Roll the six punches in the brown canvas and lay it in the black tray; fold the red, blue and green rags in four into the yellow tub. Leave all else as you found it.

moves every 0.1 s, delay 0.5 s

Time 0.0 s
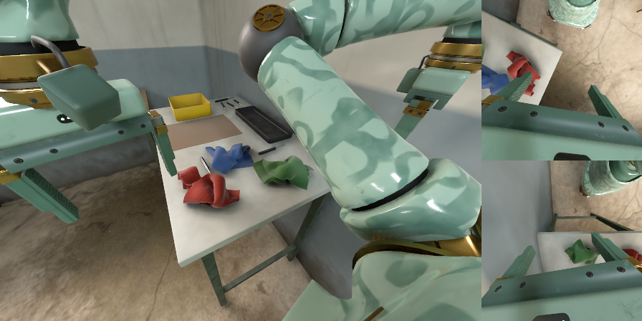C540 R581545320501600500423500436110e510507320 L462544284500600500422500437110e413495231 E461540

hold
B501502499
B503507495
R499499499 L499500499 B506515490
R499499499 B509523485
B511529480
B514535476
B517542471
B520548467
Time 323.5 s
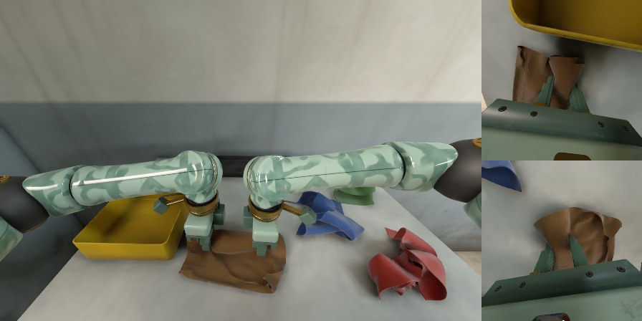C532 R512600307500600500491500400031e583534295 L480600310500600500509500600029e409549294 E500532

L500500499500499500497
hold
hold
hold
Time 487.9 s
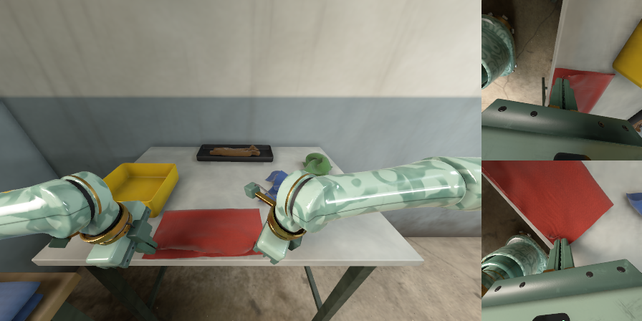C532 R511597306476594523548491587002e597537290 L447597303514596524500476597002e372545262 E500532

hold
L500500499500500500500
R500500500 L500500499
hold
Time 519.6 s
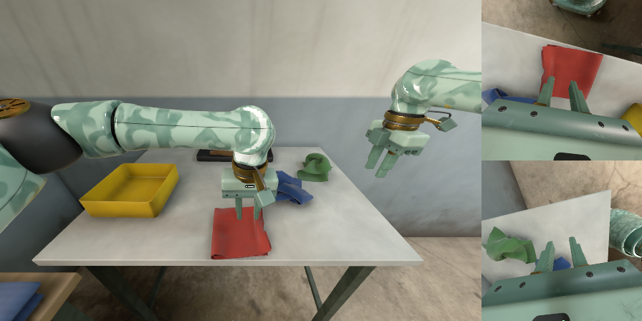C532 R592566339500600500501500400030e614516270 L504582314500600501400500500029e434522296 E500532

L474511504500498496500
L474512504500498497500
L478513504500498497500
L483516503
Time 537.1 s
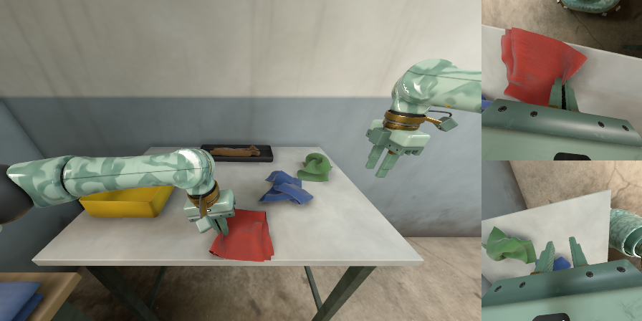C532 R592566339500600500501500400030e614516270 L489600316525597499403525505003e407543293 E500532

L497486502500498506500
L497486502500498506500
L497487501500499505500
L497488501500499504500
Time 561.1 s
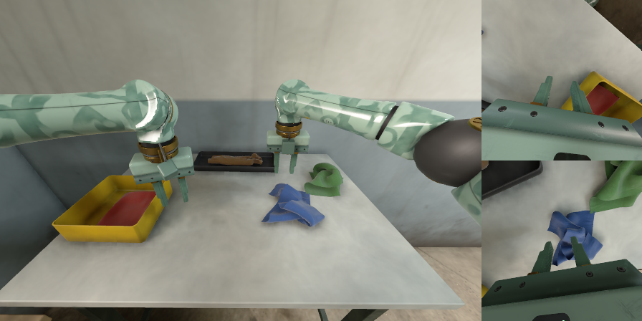C532 R533577353505600499599495488036e574528296 L461573318500600500405500470036e398519282 E500532

hold
hold
R500503499
R500508499e502502500
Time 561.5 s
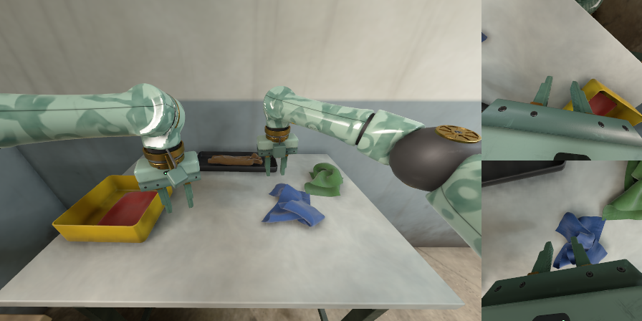C532 R527580355507600500600493503036e568531298 L465574314500600500406500466036e399518283 E500532

R500515500e501505501
R499520500
R499523499500499500500
R500523499
R500517500
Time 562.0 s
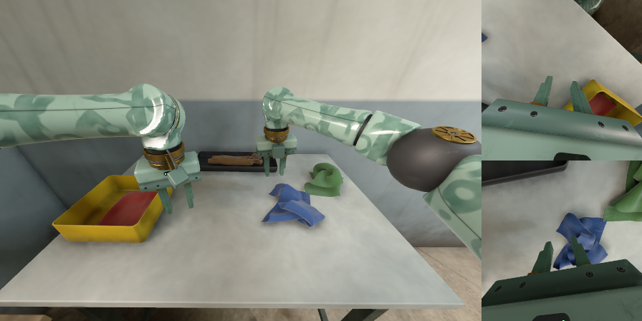C532 R527581355507600500600493503036e568531298 L465574314500600500406500466036e399518283 E500532

R500512500
R500505499
R500501499
hold
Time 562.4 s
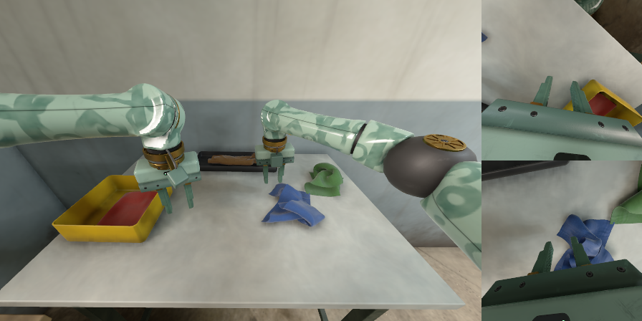C532 R527589355507600500600493503036e568535298 L465574314500600500406500466036e399518283 E500532

hold
R500504499
R500509499
R500512499
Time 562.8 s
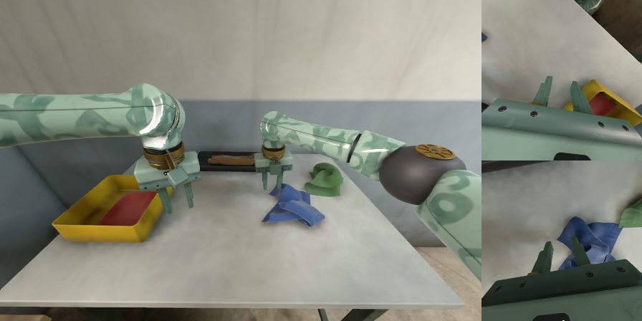C532 R527595355507600500600493504036e569538299 L465574314500600500406500466036e399518283 E500532

R500510500
R500506499
R500502499
hold
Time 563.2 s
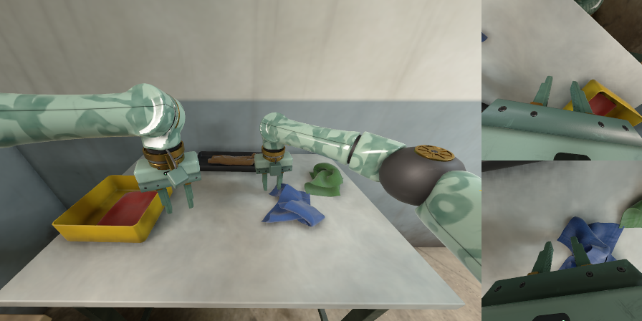C532 R527596355507600500600493504036e569539299 L465574314500600500406500466036e399518283 E500532

hold
hold
hold
R500501499
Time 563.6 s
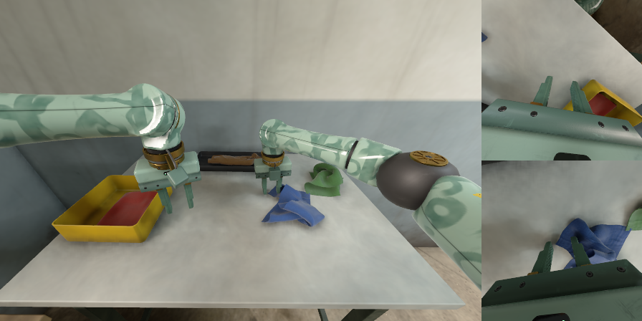C532 R526600355507600500600493504036e569541299 L465574314500600500406500466036e399518283 E500532

hold
R500502500
R500502500
R500502499500501501496
R502502499
R503502500500500500495
R503502500
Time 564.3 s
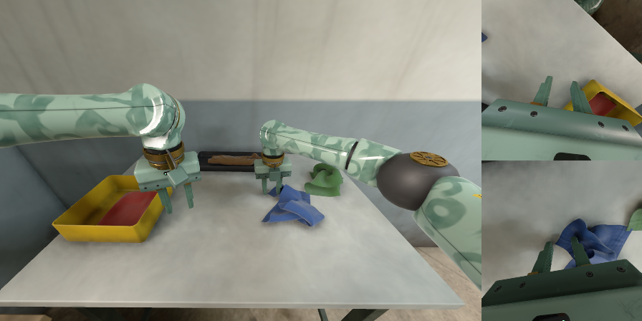C532 R527600355507600500600493504036e569542299 L465574314500600500406500466036e399518283 E500532

R503502500500500499496
R504502500
R505502500500500500496
R505501500
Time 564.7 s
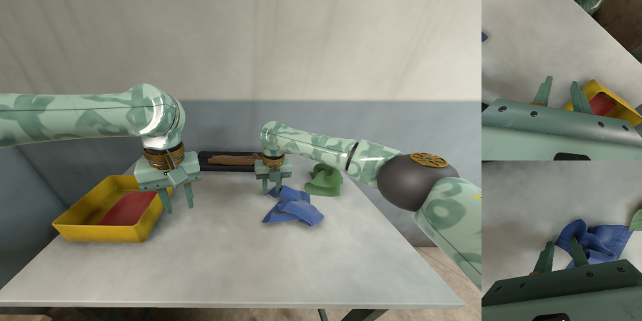C532 R527601355506600500600494503032e570542299 L465574314500600500406500466036e399518283 E500532

R504501499500500499495
R503501499
R503502500500500500497
R503501500
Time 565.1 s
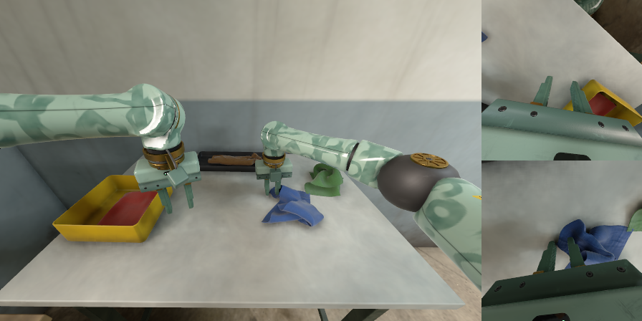C532 R527601355506600500600494503023e570542299 L465574314500600500406500466036e400518283 E500532

R503501500500500500497
R503502500
R503502499500500500495
R503501499
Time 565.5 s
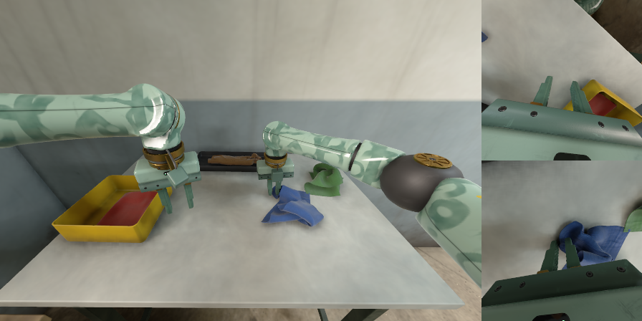C532 R529601355507600500600493503015e571542299 L465574314500600500406500466036e399518283 E500532

R503502500
hold
hold
R501501499
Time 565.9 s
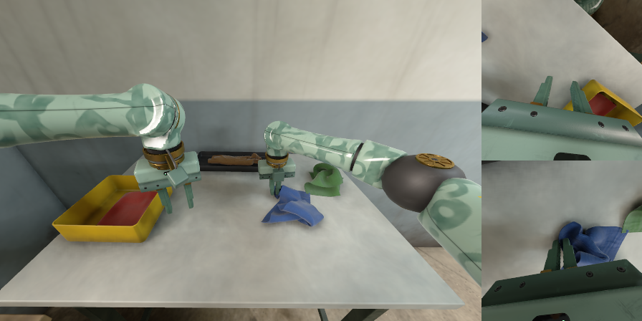C532 R530601355506600500600494503007e572542299 L465574314500600500406500466036e399518283 E500532

hold
hold
hold
R501499500 L505500500
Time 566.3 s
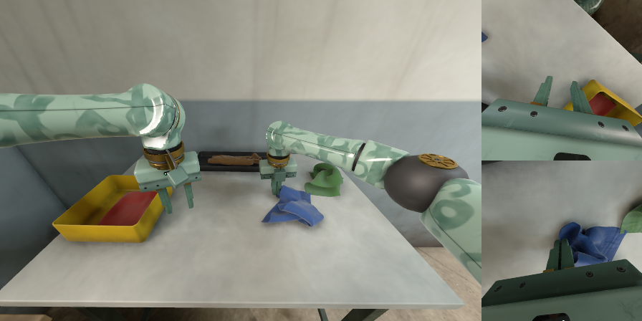C532 R531601355506600500600494503002e573542299 L465574314500600500406500466036e399518283 E500532

R501495500 L510501501500500499500
R502488500500501500500 L517502503500499499500
R503483500 L524502505501498499500
R505481500500502501500 L530503506501498498500
R507481501500504502500 L533504506501498498500
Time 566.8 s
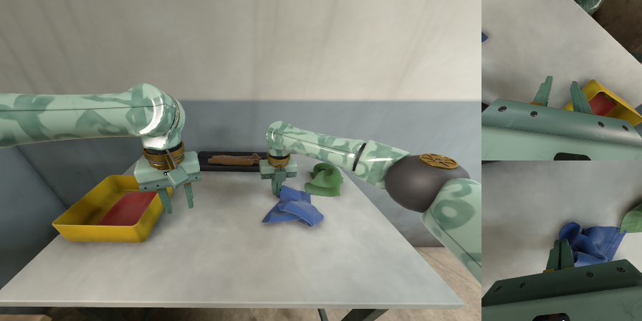C532 R531601355506600500600494503002e573542299 L465574314500600500406500466036e399518283 E500532

R509484502500505504500 L534505506501497498500
R510487502500505505500 L535504507501497498500
R511490502500506505500 L535504507501498497500
R512491502500507506500 L535505507501498497500
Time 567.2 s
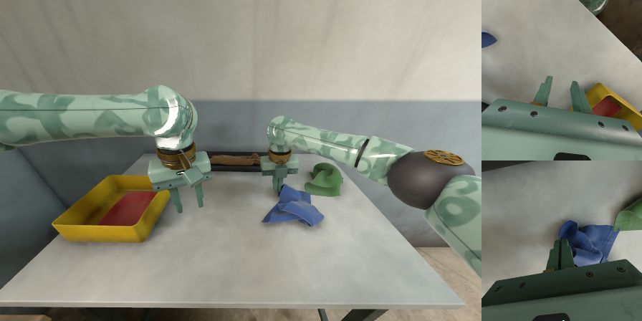C532 R532597355506600500600494502002e573540298 L472575316501600500407501464036e405517286 E500532

R512492502500507506500 L534506507501498498500
R512492503499506506500 L534507507
R512492503499506506500 L533509507501499499500e530511507
R512492502500507506500 L532510507
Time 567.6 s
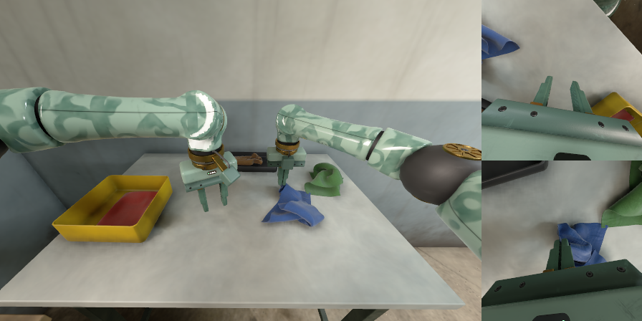C532 R535590356501600500600499495002e577537297 L486577319503600501408503461036e417518291 E500532

R511492502500507505500 L529510506
R510493502500505504500 L525509505
R507494501500504503500 L518507504
R504496500500502502500 L512504503
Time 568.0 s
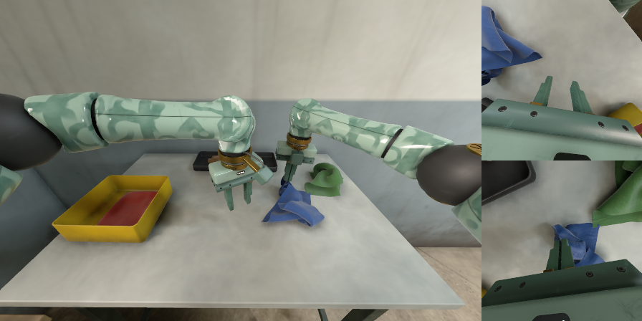C532 R540587358493600499599507486002e582537296 L501579322505600502409506459036e430520295 E500532

R501498500500501501500 L506501501
hold
hold
R500499499
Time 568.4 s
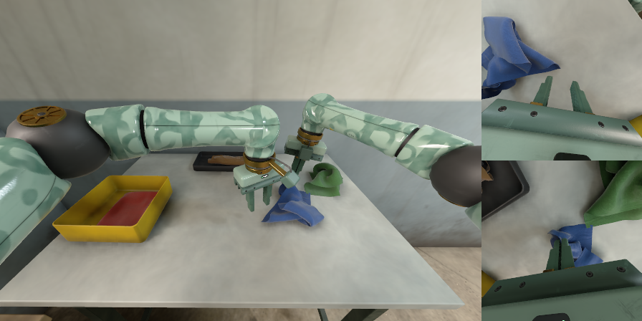C532 R545584359485599500596514477002e586536295 L514584325506600502409506458036e443524297 E500532

L500501499
L499509499500497500500
L498517499500495500497
L498521500501495500500
